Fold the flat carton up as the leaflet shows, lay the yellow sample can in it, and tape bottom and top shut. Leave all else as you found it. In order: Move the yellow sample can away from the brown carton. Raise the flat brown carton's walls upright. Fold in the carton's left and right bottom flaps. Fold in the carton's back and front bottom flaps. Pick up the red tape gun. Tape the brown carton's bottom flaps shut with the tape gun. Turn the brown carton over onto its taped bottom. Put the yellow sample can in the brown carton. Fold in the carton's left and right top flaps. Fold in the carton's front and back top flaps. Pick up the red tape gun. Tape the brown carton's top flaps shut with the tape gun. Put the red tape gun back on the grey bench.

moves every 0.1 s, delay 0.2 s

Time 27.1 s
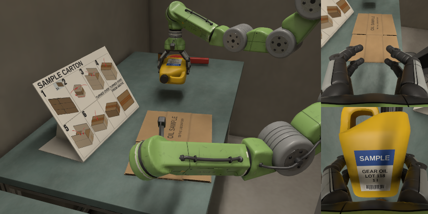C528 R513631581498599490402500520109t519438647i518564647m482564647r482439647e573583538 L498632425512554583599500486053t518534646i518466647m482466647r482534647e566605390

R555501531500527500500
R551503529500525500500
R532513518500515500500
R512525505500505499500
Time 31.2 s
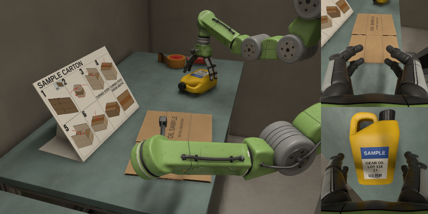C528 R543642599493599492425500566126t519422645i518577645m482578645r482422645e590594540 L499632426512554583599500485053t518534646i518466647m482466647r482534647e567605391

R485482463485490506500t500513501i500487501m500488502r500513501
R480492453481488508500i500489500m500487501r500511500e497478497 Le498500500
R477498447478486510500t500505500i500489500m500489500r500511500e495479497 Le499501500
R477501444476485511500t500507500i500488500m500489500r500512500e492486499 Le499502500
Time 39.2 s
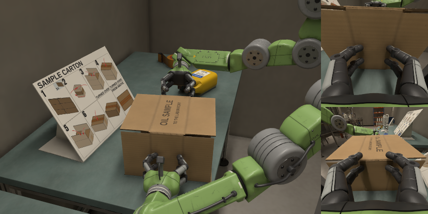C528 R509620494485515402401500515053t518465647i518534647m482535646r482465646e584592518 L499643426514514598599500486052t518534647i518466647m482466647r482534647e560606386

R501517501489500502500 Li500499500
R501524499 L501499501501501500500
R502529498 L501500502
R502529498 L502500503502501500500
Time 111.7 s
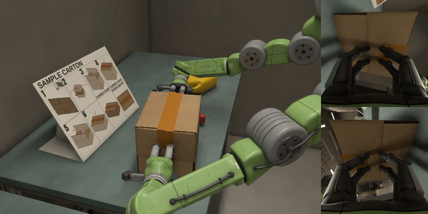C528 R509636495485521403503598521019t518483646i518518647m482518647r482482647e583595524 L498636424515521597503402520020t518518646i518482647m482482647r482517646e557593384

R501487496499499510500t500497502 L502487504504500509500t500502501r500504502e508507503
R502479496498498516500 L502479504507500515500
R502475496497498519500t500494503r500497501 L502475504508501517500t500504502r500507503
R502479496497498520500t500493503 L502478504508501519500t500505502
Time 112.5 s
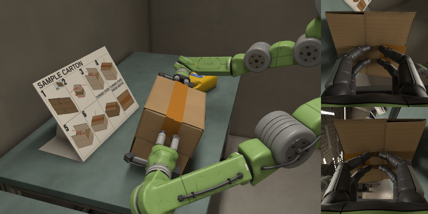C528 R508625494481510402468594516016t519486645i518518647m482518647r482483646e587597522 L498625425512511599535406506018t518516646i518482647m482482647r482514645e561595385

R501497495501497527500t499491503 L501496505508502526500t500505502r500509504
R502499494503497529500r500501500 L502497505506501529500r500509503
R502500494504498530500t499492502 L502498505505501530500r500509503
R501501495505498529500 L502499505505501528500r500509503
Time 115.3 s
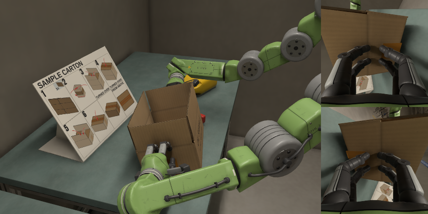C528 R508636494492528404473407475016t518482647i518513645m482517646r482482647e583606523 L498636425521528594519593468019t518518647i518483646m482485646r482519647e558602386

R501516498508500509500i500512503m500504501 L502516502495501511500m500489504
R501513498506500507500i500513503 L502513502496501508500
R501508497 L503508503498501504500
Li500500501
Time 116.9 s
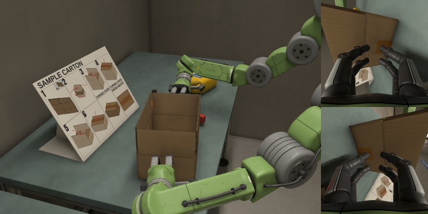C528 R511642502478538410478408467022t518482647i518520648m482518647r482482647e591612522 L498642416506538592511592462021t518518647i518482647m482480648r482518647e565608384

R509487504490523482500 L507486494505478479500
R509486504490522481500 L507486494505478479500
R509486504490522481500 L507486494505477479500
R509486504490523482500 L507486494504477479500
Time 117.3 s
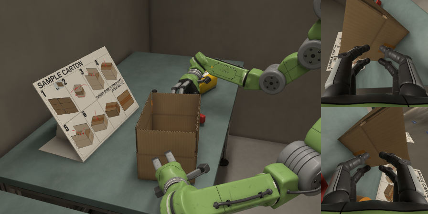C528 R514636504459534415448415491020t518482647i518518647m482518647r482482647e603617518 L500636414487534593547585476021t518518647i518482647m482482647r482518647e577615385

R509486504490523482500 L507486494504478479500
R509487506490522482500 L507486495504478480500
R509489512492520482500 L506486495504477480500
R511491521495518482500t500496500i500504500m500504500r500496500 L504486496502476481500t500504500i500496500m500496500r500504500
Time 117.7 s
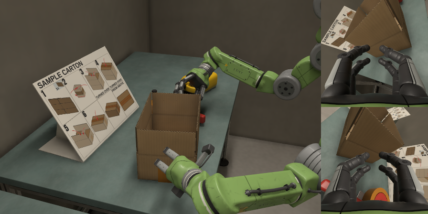C528 R517630507442537427429434523020t518482647i518518647m482518647r482482647e615620511 L502631411468537587575566500021t518518647i518482647m482482647r482518647e589620389

R513495533498515483500t500490500i500510500m500510500r500490500 L501486497501476481500t500510500i500490500m500490500r500510500
R515499544501512484500t500485500i500515500m500515500r500485500 L499486499500476482500t500515500i500485500m500485500r500515500
R516501553504509484500t500483500i500518500m500518500r500482500 L498487499499475482500t500517500i500482500m500482500r500518500
R516502557506507484500t500482500i500519500m500519500r500481500 L497487500498475482500t500518500i500481500m500481500r500519500
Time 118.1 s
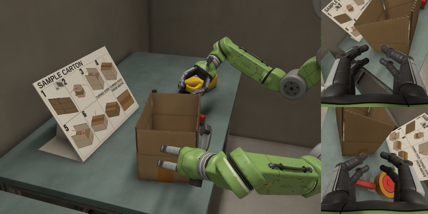C528 R521628518436548440423455546032t518475647i518523647m482523647r482476647e620619509 L502625409451547574585542531032t518524647i518476647m482477647r482523647e598621393

R516503559506507483500t500482500i500519500m500519500r500481500 L496486500497475482500t500518499i500481499m500481499r500519499
R517504559506507483500t500482499i500519499m500519499r500481499 L496486499497475482500t500516499i500484499m500483499r500517499
R517503559506507483500t501482499i500519499m500519499r500481499 L496486499498474482500i500489499
R517503559507507483500t501483500i500519500m500519500r500481500 L495486499498474482500m500494500r500506500
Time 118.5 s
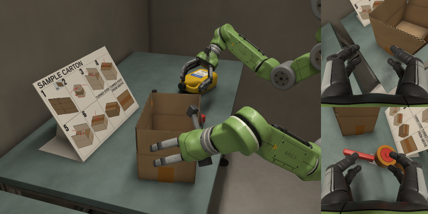C528 R528630542443566451420470552076t518453647i518545648m482545647r482454647e615614518 L500620408442563552577522560076t518546647i518455647m482455647r482545647e600619396

R516503559507507484500t500482500i500519500m500519500r500481500 L495487499497475482500
R517503559507507484500t500482497i500519497m500519497r500482497 L495487499497475482500
R517503558507508483500t500482494i500518494m500518494r500483494 L495486499498475482500
R516502559507508483500i500512494r500488494 L495486498498474482500
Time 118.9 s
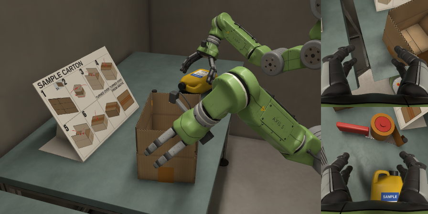C528 R535632567456581462421485559123t519430647i518569647m482569647r482430647e608605531 L498615407446580528554507584091t518554646i518447646m482446647r482554646e594613398

R516502558507507483500t500492496e482480536 L494486498497475482500
R514502547506505487500m500503498 L495489499498480485500
R508500525504503493500t500500499 L498493499499489492500
hold
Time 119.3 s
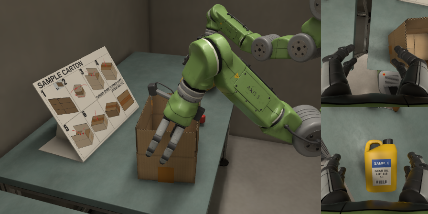C528 R543634592474592472426499567126t519415641i518583641m482583641r482417641e602595545 L496610406463592508521500598091t518554646i518447646m482446647r482554647e582600401

hold
hold
hold
hold
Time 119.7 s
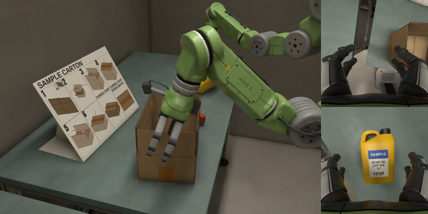C528 R544634596476594475427500568126t519416640i518584641m482584640r482416641e600593549 L496609406466594505515500599091t518554646i518447646m482446647r482554647e579595402

R500500499
L501500499
L501500498
hold
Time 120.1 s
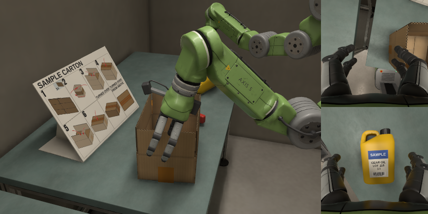C528 R544634596477594475427500568126t519416640i518584641m482584640r482416641e600593549 L495610406466594505515500599091t518554646i518447646m482446647r482554647e579596402

hold
R499507506500498500500
R498515512500497500500e495495509
R499520510
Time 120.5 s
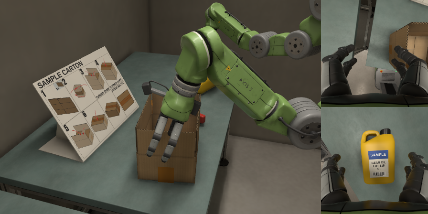C528 R544634596477594475426500568126t519416640i518584641m482584640r482416641e600593549 L495610406466594505515500599091t518554646i518447646m482446647r482554647e579596402

R501523504500499500500
R501524500
R501523499
R501523499
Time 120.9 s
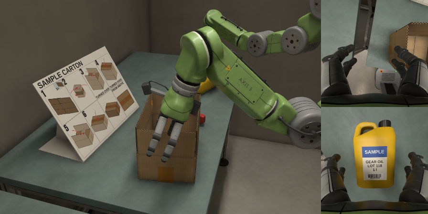C528 R543644600478594473424501565126t519416640i518584641m482584640r482416641e599593552 L495610406466594505515500599091t518554646i518447646m482446647r482554647e579596402

R501522499
R501514499
hold
hold
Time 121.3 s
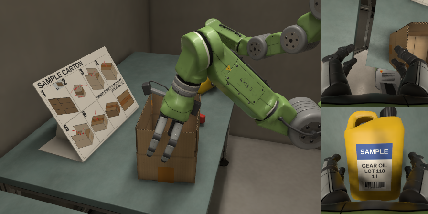C528 R543653600478594473424501565126t519416640i518584641m482584640r482416641e599596552 L495610406466594505515500599091t518554646i518447646m482446647r482554647e579596402

R501498499501500500500t500503502i500497502m500497502r500503502
Rt500508505i500491505m500492505r500508505
Rt500512506i500487506m500488506r500512506
Rt500510504i500488504m500488504r500512504
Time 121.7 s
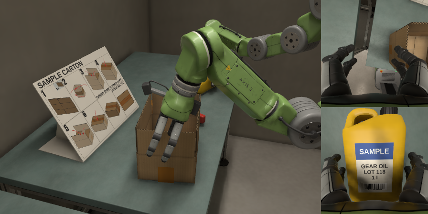C528 R543654600478594474424500565126t519417641i518583642m482583641r482417641e599597551 L495610406466594505515500599091t518554646i518447646m482446647r482554647e579595402

Rt500508502i500489502m500489502r500512502
Ri500489501m500490501r500511501
Rt500503500i500488500m500488500r500513500
Rt500504500i500488500m500499500r500512500
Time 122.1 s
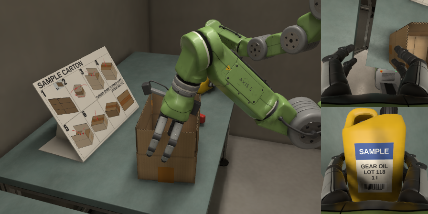C528 R543654600478594474424500565122t519430646i518568647m482569646r482432646e599597551 L495610406466594505515500599091t518554646i518447646m482446647r482554647e579595402

Rt500508500i500501500r500499500
Rt500510500m500502501
Rt500508500
Rt500510502i500474502m500477503r500524502
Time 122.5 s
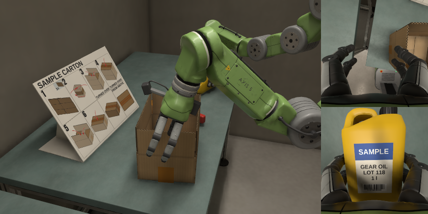C528 R543654600478594474424500565114t519436647i518565646m482567646r482435646e599597551 L495610406466594505515500599091t518554646i518447646m482446647r482554647e579595402

Rt500523503i500452499m500454500r500545499
Rt500536501i500438492m500439494r500559492
Rt500537500m500443494
Rt500537500i500441492r500559492
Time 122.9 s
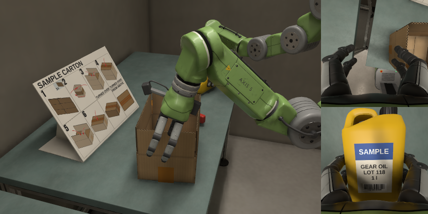C528 R543654600478594474424500565110t519437647i518563646m482563647r482437646e600597551 L495610406466594505515500599091t518554646i518447646m482446647r482554647e579595402

Rm500444495
hold
Ri500442493
hold
hold
R501497499
R502497499
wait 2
R501481499
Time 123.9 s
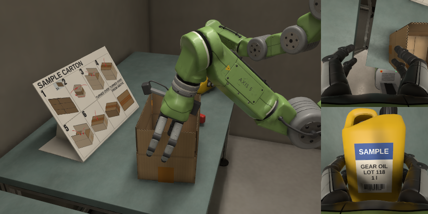C528 R543654600478594474424500565109t519437647i518563646m482563647r482437646e600597551 L495610406466594505515500599091t518554646i518447646m482446647r482554647e579596402

R501465498
R499454497500501502500
R499452493
R498452488499503502500
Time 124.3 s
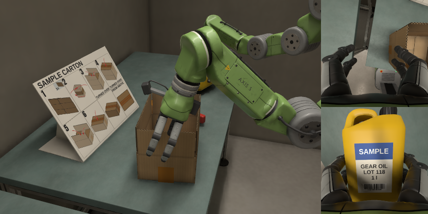C528 R544646599478594474425500566109t518437647i518563646m482563647r482437646e600596551 L495610406466594505516500599091t518554646i518447646m482446647r482554647e579595402

R495455481498505504500
R494459473497507505500
R492460467496508506500
R490461460495510507500
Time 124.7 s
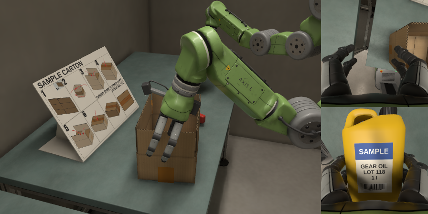C528 R542629593472593474429498570109t518437647i518563646m482563647r482437646e601591548 L495610406466594505515500599091t518554646i518447646m482446647r482554647e579595402

R488461454495512509500
R487462449494514510500
R487463446493514510500
R487464444493514510500
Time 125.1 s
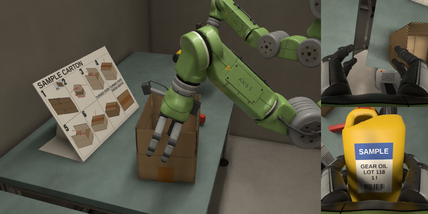C528 R537615577459588475442496581109t518437647i518563646m482563647r482437646e605590537 L495610406466594505515500599091t518554646i518447646m482446647r482554647e579595402

R486464444494514510500
R486465443494513510500e512511470 Le499499500
R486468443494509509500
R487472444496504507500
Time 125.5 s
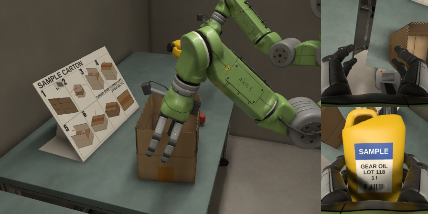C528 R530602554442579479461496592109t518437647i518563646m482563647r482437646e612593522 L495610406466594505515500599091t518554646i518447646m482446647r482554647e579595402

R486475445498500506500
R486482445499494503500
R486487446500489501500
R486493446502484499500
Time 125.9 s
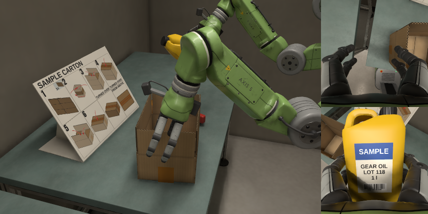C528 R524593531435573480467497594109t518437647i518563646m482563647r482437646e615596512 L495610406466594505515500599091t518554646i518447646m482446647r482554647e579595402

R485496446504479497500
R485499446505475495500
R485501447506473495500
R485502447506472495500
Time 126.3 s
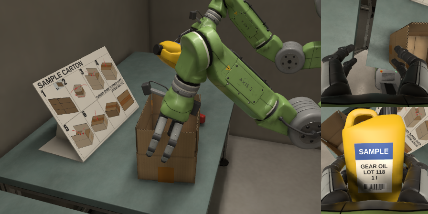C528 R517592508445577468444495583109t518437647i518563646m482563647r482437646e610593508 L495610406466594505515500599091t518554646i518447646m482446647r482554647e580595402

R485502446506471494500
R485502446507472494500
R485501446507472495500
R485502445506472495500
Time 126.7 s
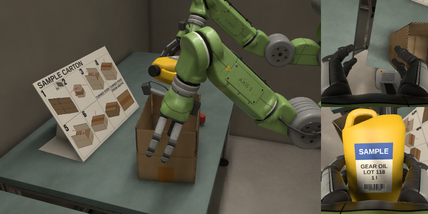C528 R510596486469585457415495553109t518437647i518563646m482563647r482437646e597585505 L495610405466594505515500599091t518554646i518447646m482446647r482554647e580595402

R485501449505474495500
R491499468503484497500
R498495489501494500500r500560492
hold
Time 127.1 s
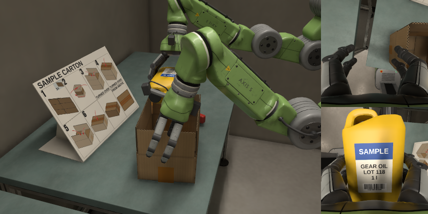C528 R504599464493591458402501517109t518437647i518563646m482563647r482437646e581574496 L495610405466594505515500599091t518554646i518447646m482446647r482554647e580595402

hold
hold
hold
R501497501
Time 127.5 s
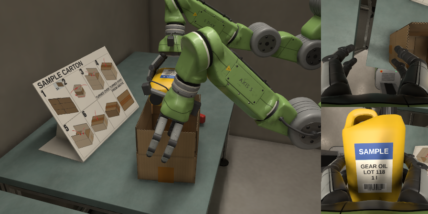C528 R504598463494591458401500515109t518437647i518563646m482563647r482437646e579572495 L495610405466594505516500599091t518554646i518447646m482446647r482554647e580595402

R501497502
R502497502
hold
hold
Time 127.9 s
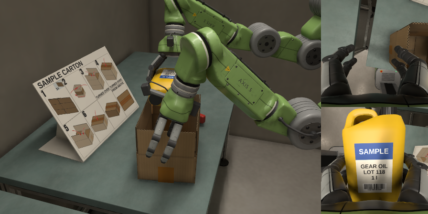C528 R503599463494591458401500515109t518437647i518563646m482563647r482437646e579573495 L495610405466594505515500599091t518554646i518447646m482446647r482554647e580595402

R502509500502500500500
R501522500505500499500
R502529500506501499500
R501527500505501500500
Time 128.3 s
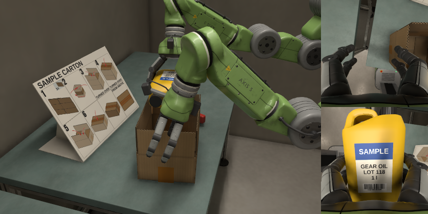C528 R504602463494592460401500515109t518437647i518563646m482563647r482437646e579574495 L495610405466594505515500599091t518554646i518447646m482446647r482554647e580595402

R502531501
R502534501
R502536501
R502536501
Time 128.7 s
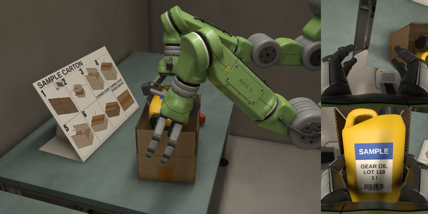C528 R503616463495594466401500516109t518437647i518563646m482563647r482437646e580581493 L495610405466594505515500599091t518554646i518447646m482446647r482554647e580595402

R502535501
R502536501
R501536501
R501534501
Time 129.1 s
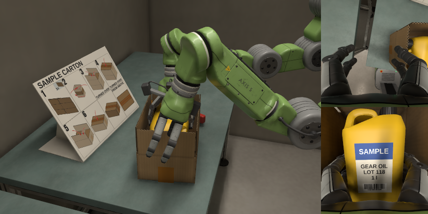C528 R504633463495594466401500516109t518437647i518563646m482563647r482437646e582590493 L495610405466594505515500599091t518554646i518447646m482446647r482554647e580595402

R501525501
R502516501
R501510501
R502510501
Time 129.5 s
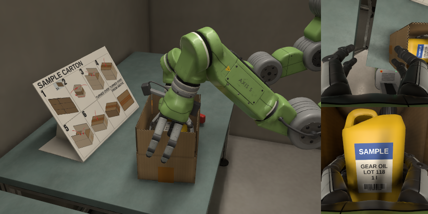C528 R503648463495594466401500516109t518437647i518563646m482563647r482437646e583597493 L495610405466594505515500599091t518554646i518447646m482446647r482554647e580595402

R501504501
R501501500t500528501i500456498m500457499r500547497
Rt500509501i500485502m500486502r500516502
Rt500499500i500501500m500501500r500499500
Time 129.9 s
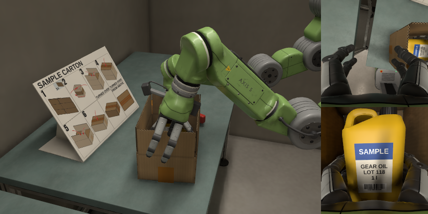C528 R503652463495594466401500516109t518437647i518563646m482563647r482437646e584599494 L495610405466594505515500599091t518554646i518447646m482446647r482554647e580595402

Rt500499500i500501500m500501500r500499500
Rt500498500i500501500m500501500r500498500
R502499501t500498500i500502500m500501500r500498500
R502500501t500495500i500505500m500505500r500495500
Rt500492500i500509500m500510500r500492500
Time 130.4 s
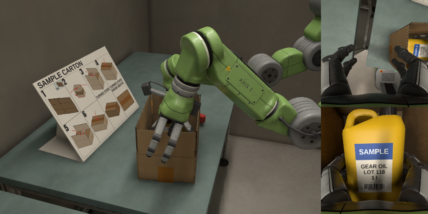C528 R503652463494594466401500516115t518435647i518565646m482566646r482434646e584599494 L495610405466594505515500599091t518554646i518447646m482446647r482554647e580595402

Ri500507501
Ri500503501m500503501r500497501
Rm500499501
hold
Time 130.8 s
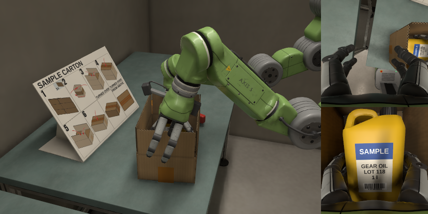C528 R503652463494594466401500516126t518427647i518574646m482575646r482427646e584599494 L495610405466594505515500599091t518554646i518447646m482446647r482554647e580595402

Rm500498500
hold
Rm500498500
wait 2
R501487500
R501474500
R501469500
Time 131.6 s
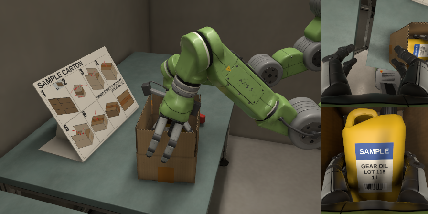C528 R504652463494594466401500516126t518426647i518574647m482573646r482426647e584599494 L495610405466594505515500599091t518554646i518447646m482446647r482554647e580595402

R501470501
R501469501m500501500
R501469501
R501465500499500500500
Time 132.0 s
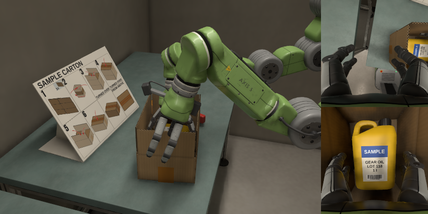C528 R504641463494594466401499516126t518426647i518574647m482573646r482426647e583594493 L495610405466594505515500599091t518554646i518447646m482446647r482554647e580595402

R501461500497500500500
R501459501496500500500
R502460502496500500500
R502463505497503500500
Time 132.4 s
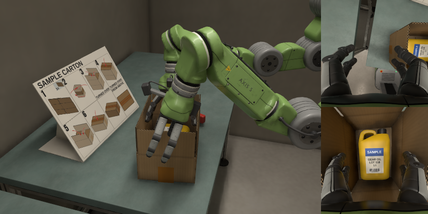C528 R503626463493593464401499517126t518426647i518574647m482574646r482426647e582587494 L495610405466594505515500599091t518554646i518447646m482446647r482554647e580595402

R503469509497507500500t500503500i500497500m500497500r500502500
R504478517498513500500t500504501i500494502m500494502r500505502e507495507
R506487524499519499500t500516504i500477505m500476505r500523505e512502509
R507494531500525498500t500502500i500499499m500498500r500502499e517506509
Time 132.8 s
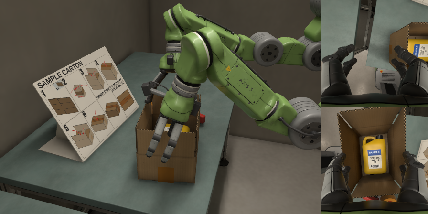C528 R504611465491591460402500522126t518427647i518573647m482573646r482427647e582580496 L495610405466594505515500599091t518554646i518447646m482446647r482554647e580595402

R507499534501529498500t500510502i500485503m500484503r500515503e520508509
R508501536502530498500t500494497i500510496m500510496r500490496e520508508
R508501535501530498500t500495498m500508497e518508506
R507501536501530498500
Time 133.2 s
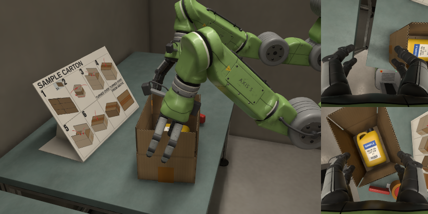C528 R506608477479591465416501554111t518435649i518562649m482562649r482438649e589582499 L495610405466594505516500599091t518554646i518447646m482446647r482554647e580595402

R507502536502530498500
R507501535502530499500
R507501535502531499500m500501500
R507500535502530498500
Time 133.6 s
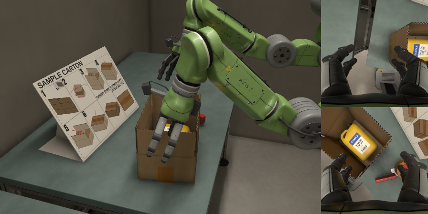C528 R508608493469592478447502585122t518430647i518569647m482569647r482431647e597585502 L495610405466594505516500599091t518554646i518447646m482446647r482554647e579595402

R507501535502530498500
R507501535501530498500
R506501532501528499500
R504501521501518499500
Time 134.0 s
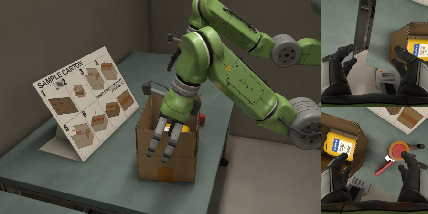C528 R511609508465594495489501599123t518430647i518570646m482570646r482431646e602585503 L495610405466594505515500599091t518554646i518447646m482446647r482554647e579595402

hold
R501498500501501500500
hold
hold
